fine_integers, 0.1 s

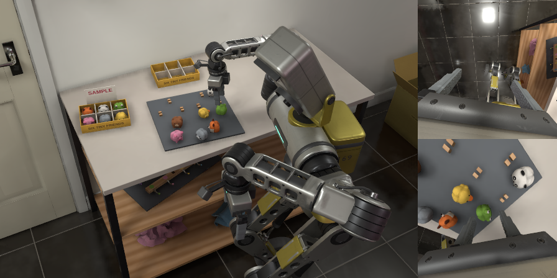R 184 -456 878, -10 4 -99, -47 -88 1, 52. L 317 250 1067, 0 0 -100, 0 -100 0, 110. Base. Camera 542 935 2028, -16 -70 -69, -98 21 1
18389,-45564,87754,-30307,7583,1634,5213,31669,25022,106671,-31410,4,-3,11000,0,0,0

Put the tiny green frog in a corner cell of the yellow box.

17943,-44432,87675,-30372,6963,1857,5213,31657,25028,106612,-31414,0,1,11000,-2,-1,4
